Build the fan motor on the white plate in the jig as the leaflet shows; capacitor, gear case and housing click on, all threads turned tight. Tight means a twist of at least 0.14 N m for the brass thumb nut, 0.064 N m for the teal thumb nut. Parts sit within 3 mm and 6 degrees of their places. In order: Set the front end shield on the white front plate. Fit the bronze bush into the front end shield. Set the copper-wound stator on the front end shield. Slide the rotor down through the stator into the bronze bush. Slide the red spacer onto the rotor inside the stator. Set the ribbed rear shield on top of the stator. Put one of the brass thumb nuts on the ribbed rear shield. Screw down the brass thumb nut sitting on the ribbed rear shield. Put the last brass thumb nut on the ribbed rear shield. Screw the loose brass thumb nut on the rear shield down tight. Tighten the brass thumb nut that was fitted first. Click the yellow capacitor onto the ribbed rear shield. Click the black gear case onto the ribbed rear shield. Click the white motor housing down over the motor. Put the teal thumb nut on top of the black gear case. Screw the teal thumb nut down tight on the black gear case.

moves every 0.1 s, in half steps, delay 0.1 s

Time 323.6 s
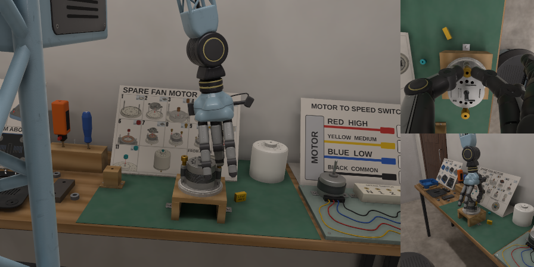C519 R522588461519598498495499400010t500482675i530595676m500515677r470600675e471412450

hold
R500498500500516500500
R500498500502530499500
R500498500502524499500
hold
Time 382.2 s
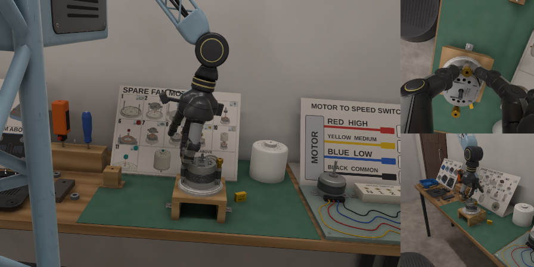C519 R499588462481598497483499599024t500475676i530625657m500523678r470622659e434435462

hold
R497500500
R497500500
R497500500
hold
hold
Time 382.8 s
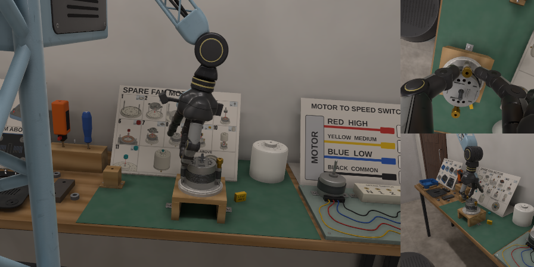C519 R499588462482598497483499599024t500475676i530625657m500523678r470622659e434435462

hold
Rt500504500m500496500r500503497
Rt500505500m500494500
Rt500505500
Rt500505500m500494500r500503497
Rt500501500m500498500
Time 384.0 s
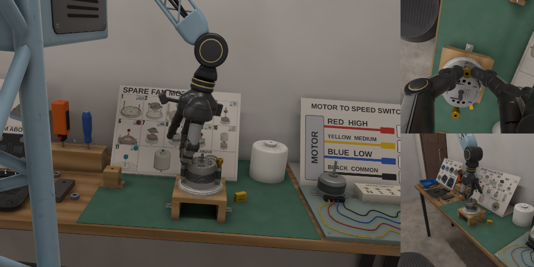C519 R498588462482598497483499599010t500482675i530616664m500516677r470611668e434435462

R500498500500520500500i500492505r500499500
R500498500500530500500i500492505
R500498500500534500500i500492505r500501499
R502498499500526500500i500492505
hold
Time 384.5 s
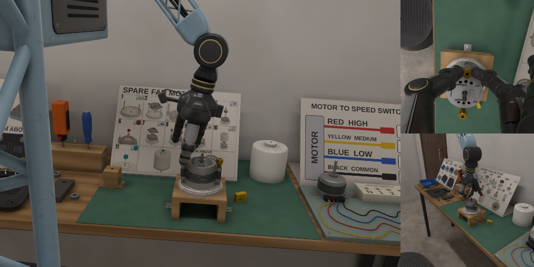C519 R498588462481598502505499600010t500482675i530604672m500516677r470603673e435434462

R503498500499504498500
hold
hold
hold
R504498499500510500500e500500500
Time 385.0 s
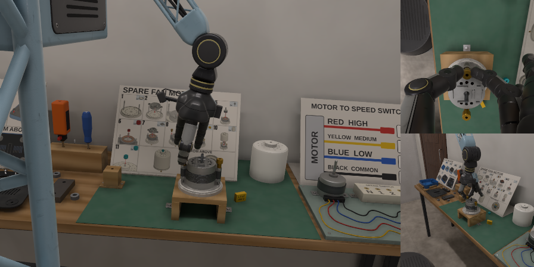C519 R498588462482598502508500600010t500482675i530599675m500515677r470603673e434434462

R503498498500522500500
R503498498500526500500
R503498498500524500500
R504498499500516500500
hold
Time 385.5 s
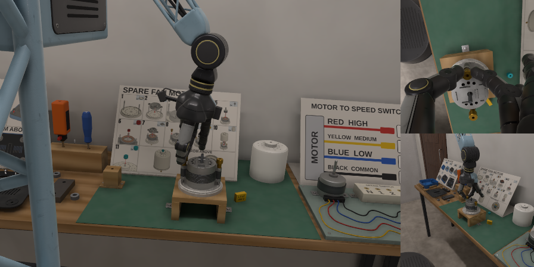C519 R498588462482598505525499597009t500483675i530599675m500515677r470603673e435433461

R506498498
hold
hold
R500500500500500500500
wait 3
R500500500
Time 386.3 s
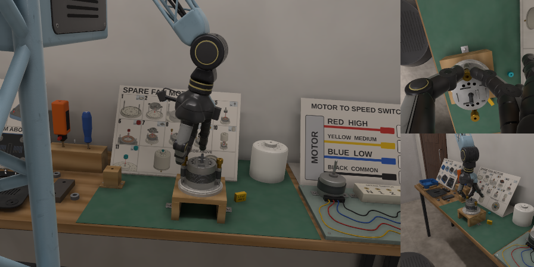C519 R497588462482598506526499596008t500483675i530599675m500514677r470603673e435433461

hold
hold
Rt500523488m500468480
Rm500473483
Rt500520488m500474483
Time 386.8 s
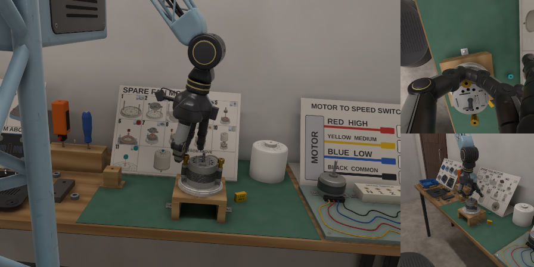C519 R496589463481598506526499596000t500489673i530599675m500502672r470603673e434433461

Rt500518489i500501499m500477485r500503498
Rt500506495i500510494m500491494r500509494
Rt500490501i500519487m500513504r500518487
Rt500481503i500517488m500525507r500516489
Rt500480504i500515489m500528508
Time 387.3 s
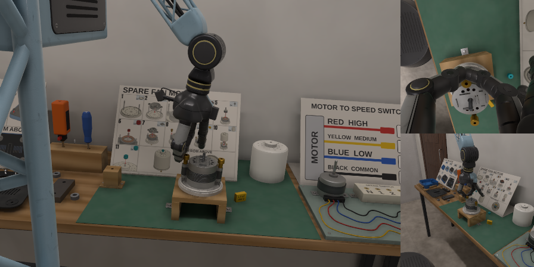C519 R496588463482598506526499596004t500483673i530615665m500510674r470614666e435433461

Rt500486503i500510492m500522505r500505496
Rt500495501m500507501r500506494
Rt500500501m500498500r500506494
R502498499500494500500t500502500i500503497m500495499
R508498497499480498500t500503500
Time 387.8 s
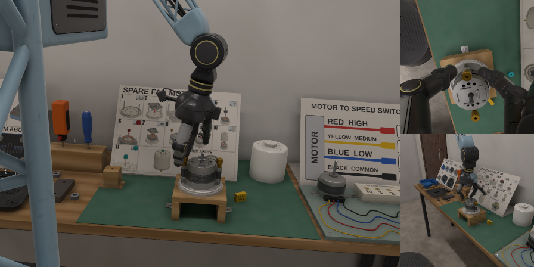C519 R497588462482598505525499597033t500471676i530622660m500527679r470623658e435433461

R510498497499468498500m500497499
R507498500500462500500m500498500
R504498502500460500500
R503498500500460500500t500501500
R501500502498466501500
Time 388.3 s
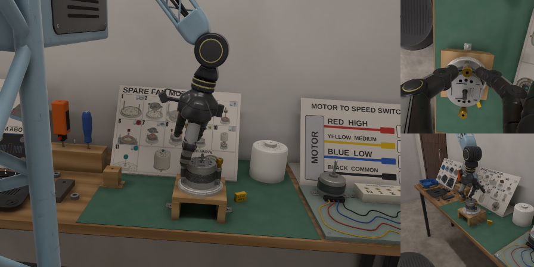C519 R499588462482598499492499600028t500473675i530622659m500524678r470624657e435434462

R501500502498482501500t500501501m500499500
hold
Rt500501500
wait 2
R499500498
R497502500
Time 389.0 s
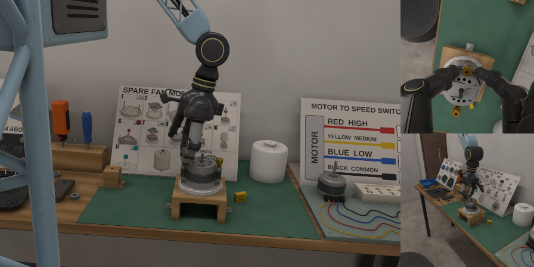C519 R499588462481598497484500599025t500475676i530622659m500523678r470624657e434435462

hold
hold
hold
Rt500503500i500503497m500496500
Rt500505500m500495500
Rm500495500
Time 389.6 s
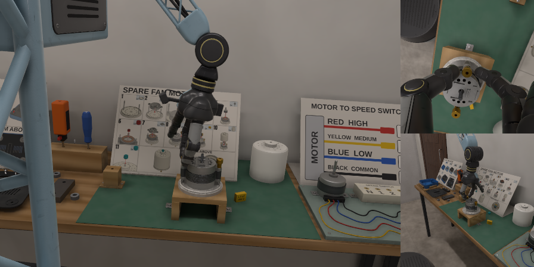C519 R499588462481598497484500599022t500476676i530622660m500522678r470624657e434435462

Rt500505500i500503497m500495500
Rt500505500m500495500
Rt500501500m500499500
Rt500510496i500502498m500483493r500498502
Rt500521490i500499501m500467483r500496504
Rt500529485i500495504m500457474r500493506
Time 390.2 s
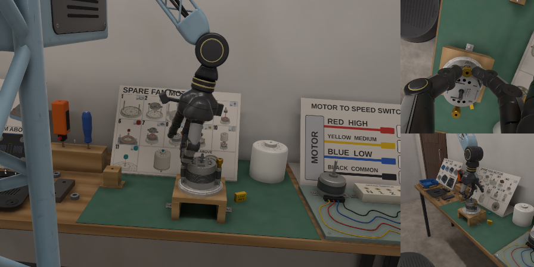C519 R499588462481598497484500599012t500481676i530620661m500516678r470623658e434435462

Ri500493506r500492506
Rt500529486i500492506r500492506
Rt500528486i500493505r500492506
R500498500500506500500r500492505
R500498500500520500500i500499501r500492505
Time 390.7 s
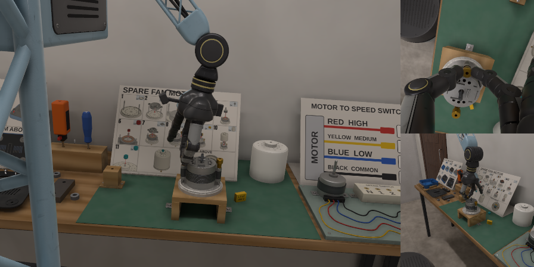C519 R499588462481598497484500599010t500482675i530608670m500515678r470612667e434435462

R500498497500530500500r500492505
R500498497500534500500r500492505
R500498500500526500500m500458474r500492504
R500498500r500492504
R502498499500504500500
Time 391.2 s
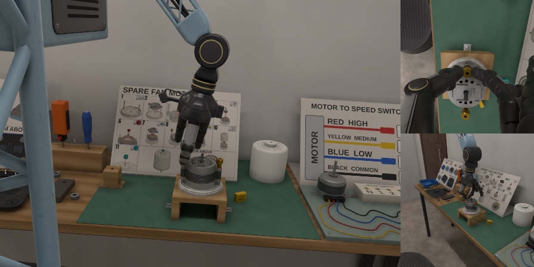C519 R499588462481598502507500600011t500482675i530608670m500516678r470600674e436434462

hold
hold
hold
R502498499499488498500
R500498500499476498500e488508501
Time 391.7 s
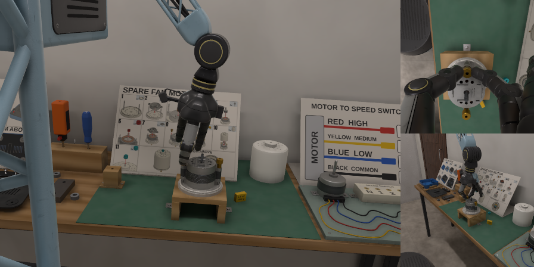C519 R499588462481598501504499600011t500482675i530608670m500516678r470596676e436434462

R500498500500482500500
hold
hold
hold
hold
hold
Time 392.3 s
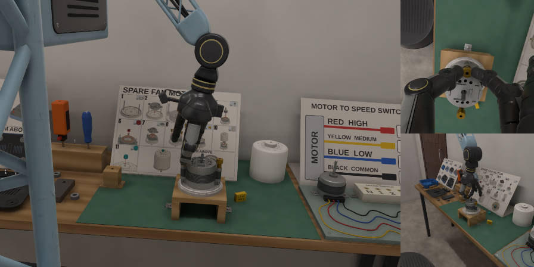C519 R499588462481598500496499600010t500482675i530608670m500516678r470596676e435434462

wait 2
Rt500515494m500477490r500499500
Rt500501500m500499500r500499500
Rt500499500m500501500r500501500
R500498500r500501500
Rt500499499m500499499
Rm500500499
Rt500495499i500501499m500504499r500502499
Rt500490500i500508494m500509499r500515492
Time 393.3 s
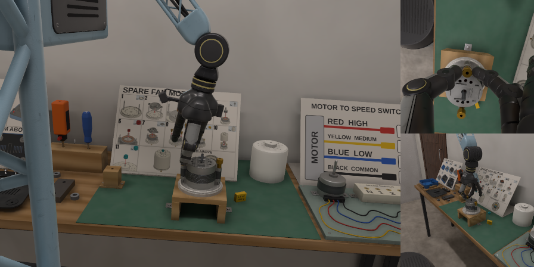C519 R499588462481598500496499600017t500479675i530608670m500519678r470596676e435434462

Rt500487501i500512491m500512500r500517490
Rt500487501i500511492m500512501r500516490
Rt500488501i500509493m500511501r500515489
Rt500488500i500505495m500511500r500512491
Rt500488500i500504496m500511500r500508493
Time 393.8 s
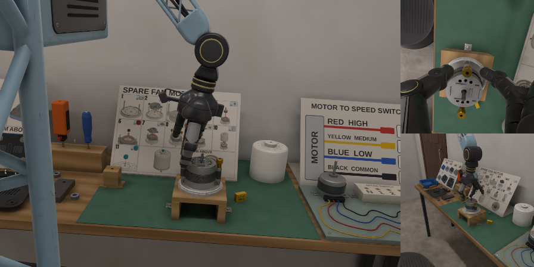C519 R499588462481598500496499600051t500461676i530622660m500536678r470621660e435434462

Rt500492500m500508500
Rr500502498
hold
hold
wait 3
R502484499
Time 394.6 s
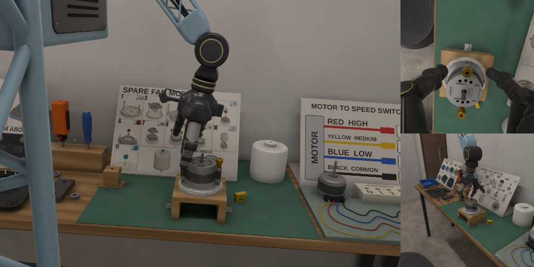C519 R499588462481598500496499600066t500454676i530624657m500543678r470625657e435434462

R503456500498502501500
R519434505499510506500
R550430512500520510500
R579442520501528514500
R591462523501532517500
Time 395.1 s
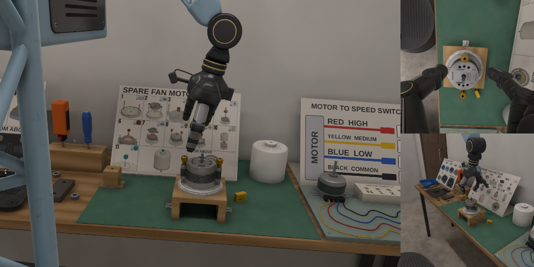C519 R508574465476597503509499600066t500454676i530624657m500543678r470625657e443425459

R590484524502534516500
R584504524505536516500
R579522520505536516500
R573538517507536515500
R564552514508534514500
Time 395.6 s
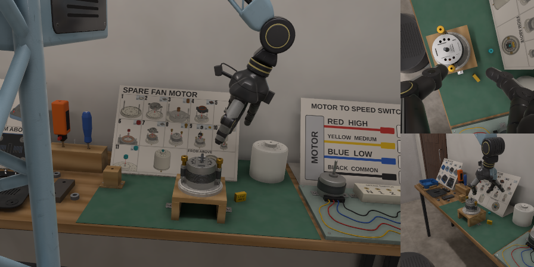C519 R529575471464592515539501592066t500454676i530624657m500544678r470625657e469433458

R554562511509534515500
R545576509511536514500e583570487
R536588508513536513500e576574484
R525596503511534511500
R517598502512530509500
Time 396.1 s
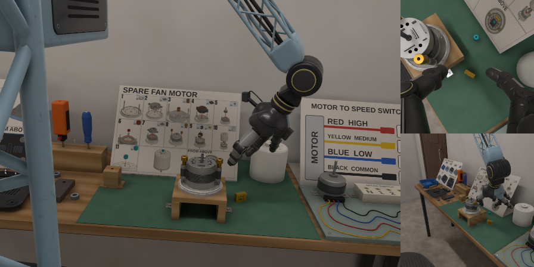C519 R541595474459585533565502576066t500454676i530624657m500544678r470625657e491451454

R509588498509524505500
R502570499507514502500
R499546498504508499500
R497522500
hold
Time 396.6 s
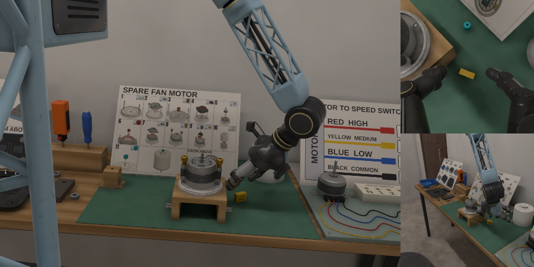C519 R542611474461582542574500567066t500454676i530624657m500544678r470625657e498463452

hold
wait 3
R500500500
R500502500
hold
hold
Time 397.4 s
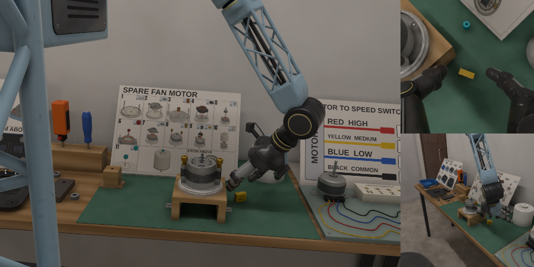C519 R542611474462582542574500567066t500454676i530624657m500544678r470625657e498463452

hold
R500502500t500504500m500496500
R500506500t500505500m500495500
R500510500t500505500m500495500
R500512500t500505500m500495500
R500512500t500501500m500498500
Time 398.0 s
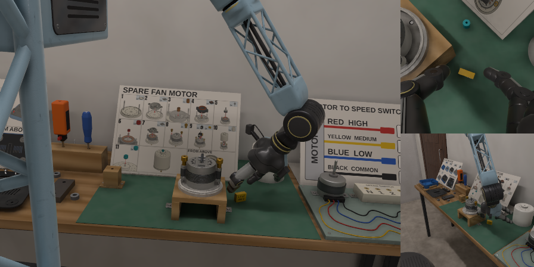C519 R542613474462582542574500567057t500459676i530624657m500538678r470625657e499464451

R500512500t500510498i500497503m500485497r500496503
R501510502500498500500t500502500i500501500m500498500r500500501
R501510502t500501500m500501500
R500512500t500499501
R499512498r500501499
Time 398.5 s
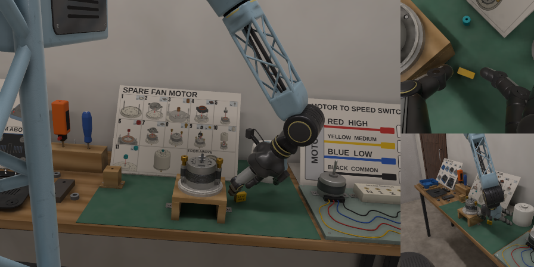C519 R542616474461582542573500568049t500462676i530624658m500535678r470624657e499467451

R500512500
R500512500
R500512500
R500510500
R500510500
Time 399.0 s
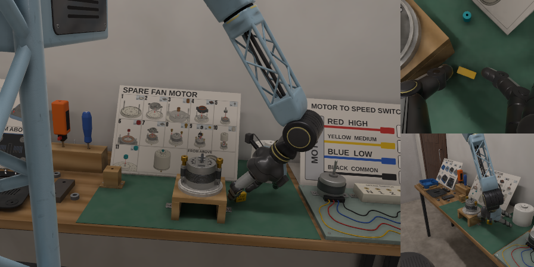C519 R542619474461582542573500568050t500462676i530623658m500535678r470624657e500470451

R500510500
R500508500
R500504500
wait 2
Rt500503500m500498501
Rt500506500m500496501
Rm500495500
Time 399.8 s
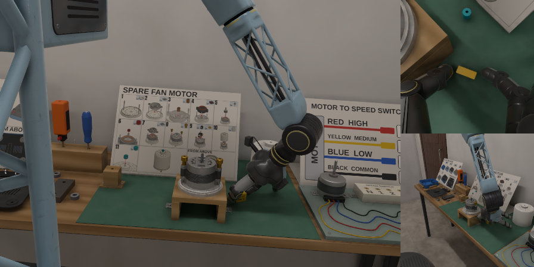C519 R542621474461582542573500568048t500464676i530623658m500535678r470624657e500471450

Rt500506500m500494500
Rt500506500m500494500
Rt500506500m500494500
Rt500506500m500494500
Rt500503499i500501499m500494498
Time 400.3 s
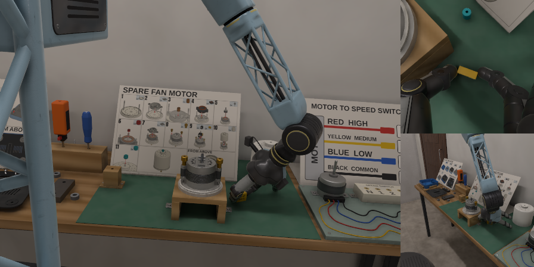C519 R542621474461582542573500568033t500471676i530623658m500528679r470624657e500471450

Rt500512496i500498501m500481493r500496504
Rt500520492i500495504m500468486r500493506
Rt500524490i500492506m500464483r500493506
Ri500493505m500464484r500492506
Rt500522492i500495503m500465485r500492506
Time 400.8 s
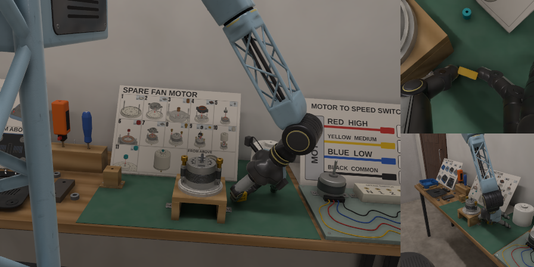C519 R542621474461582542573500568029t500474675i530610669m500526678r470617663e500471450

Rt500516495i500498501m500473490r500492506
Rt500510497i500499500m500481494r500492505
Rt500512496i500503498m500479493r500492505
Rt500515495m500475491r500492505
Rt500518494m500471489r500492505
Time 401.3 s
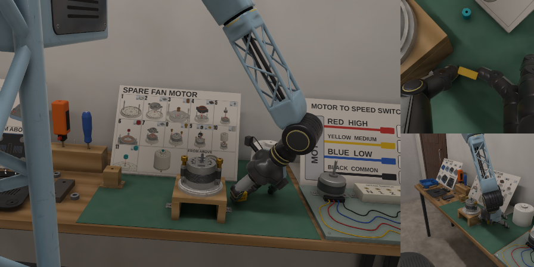C519 R542621474462582542573500568030t500473676i530603674m500526678r470609669e500471450

Rt500520493m500468487r500492505
Rt500522492m500465485r500492505
Rt500523491m500463484r500492505
Rr500493504
Rr500494503
R497492500
R497466500498502504500
R497434500498506504500r500493503
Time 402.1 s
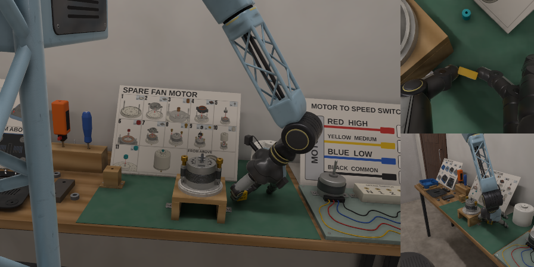C519 R542618474462582542574500567029t500473675i530604673m500526678r470602673e500468451

R497406500498512501500t500521492m500467486r500494503
R492394499500516500500t500518493m500470488r500494503e470404510
R485388497500520500500t500521492m500467486e463398508
R476390496498520501500t500523491m500464484
R470392493498522501500
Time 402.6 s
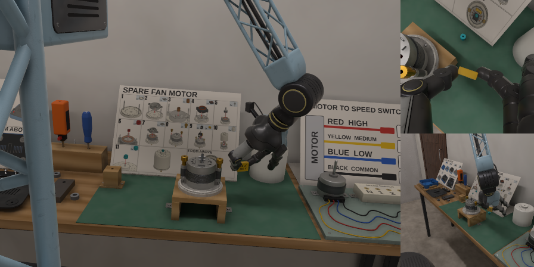C519 R539591474469582548584500555029t500473675i530604673m500526678r470595676e491442453

R457398490498524501500
R442408487498524501500e437396493
R424426483498522501500e430410494
R407452478500520500500e426430496
R406488476500518500500e438462502
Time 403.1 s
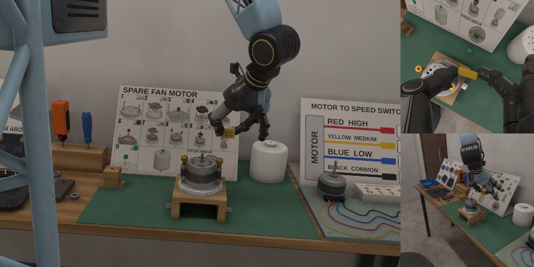C519 R523569470480582553593500536029t500473675i530604673m500526678r470595677e474417451

R423530481500514503500e461508515
R447558487500510503500t500522492m500465485
R475562494t500516495i500503498m500473490r500498501
R490546497t500510497i500502499m500482494r500497501
R499522498t500512496i500503498m500479493r500498500
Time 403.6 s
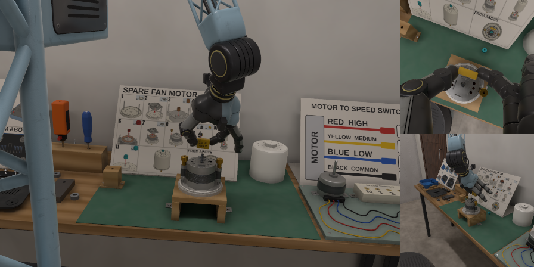C519 R511581466484582554596501528030t500473676i530604673m500526678r470593677e470424455

Rt500513496
Rt500511497m500482494r500501499
Ri500500499r500502499
R502500499500502497500i500499500
R500504497i500497501
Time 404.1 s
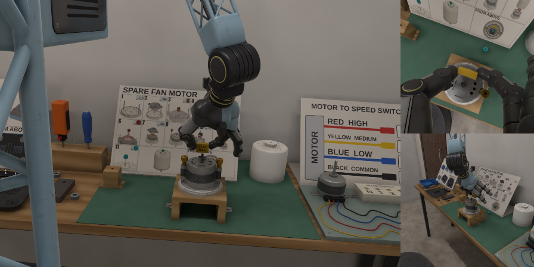C519 R511581466484582555596500528030t500473676i530605671m500526678r470593676e470425455

R500508497502504496500i500494503r500501500
R499508498502504496500
R500508500502504496500i500494503
R500508500
R500508500i500496502
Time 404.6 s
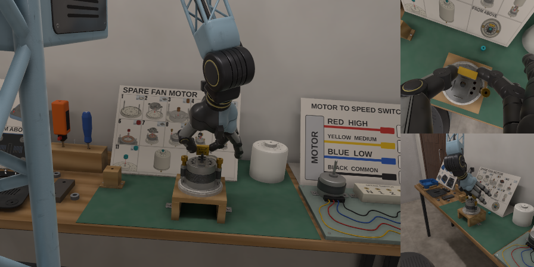C519 R511584466488582556597497525030t500473676i530598675m500526678r470594676e469427456

R500506500
R500506500
R500504500
R500504500
R500504500
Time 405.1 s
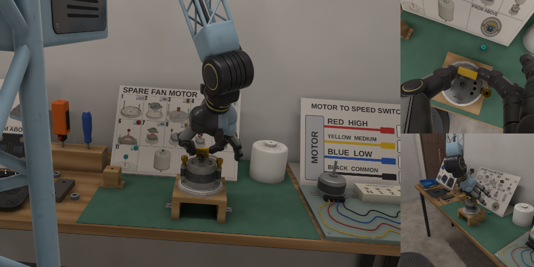C519 R511585466488582556597497525030t500473676i530596676m500526678r470594676e470428457

R500506500
R500506500
R500506500e495510504
R500508500t500512496i500499500m500481493
R500510500t500515495m500477492
